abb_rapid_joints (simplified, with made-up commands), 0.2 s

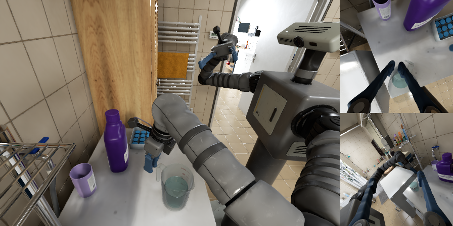R joints 68 44 -14 142 -108 81 27, 342 -54 499, 35 91 -21, 84 -41 -37, 124. L joints 86 52 -73 105 -131 110 -7, 567 245 194, 23 -11 -97, -40 -92 1, 10. Camera 499 613 627, 3 -86 -50, -100 -6 5
T_ROB_R: MoveAbsJ [68.1,43.6,-13.6,142.4,-108.4,81.1,27.1], v10, fine, tool0;
T_ROB_R: g_MoveTo 124.0;
T_ROB_L: MoveAbsJ [85.8,51.9,-73.3,105.0,-131.4,110.0,-6.9], v10, fine, tool0;
T_ROB_L: g_MoveTo 10.2;

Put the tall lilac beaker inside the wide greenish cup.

T_ROB_L: MoveAbsJ [83.6,47.1,-72.1,94.0,-132.9,101.9,-9.7], v300, fine, tool0;
T_ROB_L: g_MoveTo 8.7;
